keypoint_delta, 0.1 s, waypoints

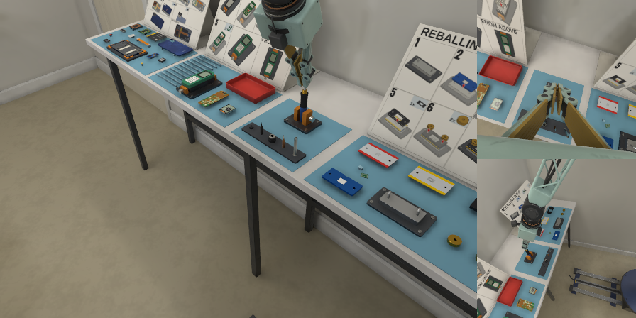R 142 487 864, 26 91 33, 78 0 -62, 2. Base. Camera 640, -4 66 75, 100 6 0

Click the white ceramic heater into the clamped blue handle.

R500508500503500497496500503 B500500500
